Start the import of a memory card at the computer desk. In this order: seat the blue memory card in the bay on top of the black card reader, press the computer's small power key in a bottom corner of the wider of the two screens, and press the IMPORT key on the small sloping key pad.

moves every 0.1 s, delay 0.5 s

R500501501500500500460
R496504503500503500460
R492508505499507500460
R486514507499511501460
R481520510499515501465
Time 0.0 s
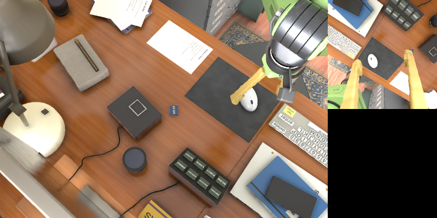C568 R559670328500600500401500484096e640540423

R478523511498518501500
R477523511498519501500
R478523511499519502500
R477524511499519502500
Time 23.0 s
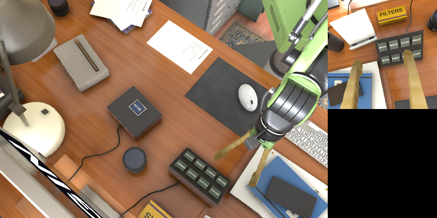C568 R550708290469587461422500562096e618550389

done
